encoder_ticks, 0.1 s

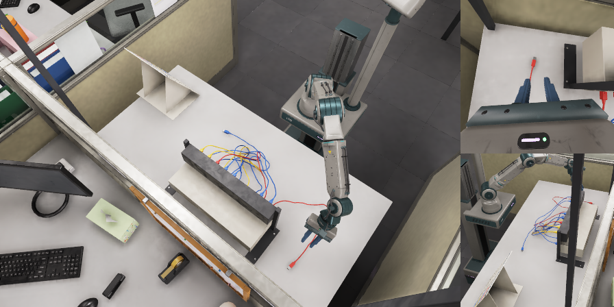R joints -29 49 14 69 -47 48 53, 690 360 138, 53 -8 -85, 13 -98 17, 28. Torso joints 498. Base. Camera 1088 348 1431, -35 -33 -88, -63 77 -4
1721,2604,2208,2834,1519,2593,2656,28,498,0,0,2048

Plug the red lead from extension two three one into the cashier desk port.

1759,2695,2302,2738,1434,2624,2719,28,498,0,0,2048
